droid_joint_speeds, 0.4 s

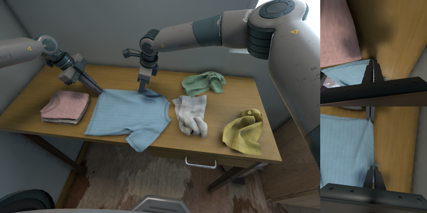R joints 96 -2 -114 76 -77 53 -16, 633 162 867, 5 25 -97, 100 -1 5, 6. L joints 85 65 -99 95 -70 61 -68, 595 358 871, 5 -45 -89, 100 1 5, 4. Torso joints 696. Base. Head 7 53. Camera 131 12 1413, 60 7 -80, 12 -99 0

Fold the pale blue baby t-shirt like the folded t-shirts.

[0.20, 0.02, -0.12, 0.39, -0.37, -0.21, 0.53, 0.96, 0.04, 0.15, -0.02, 0.34, -0.38, -0.24, 0.28, 0.96, 0.000, 0.000, 0.000, 0.000, 0.00, 0.00]
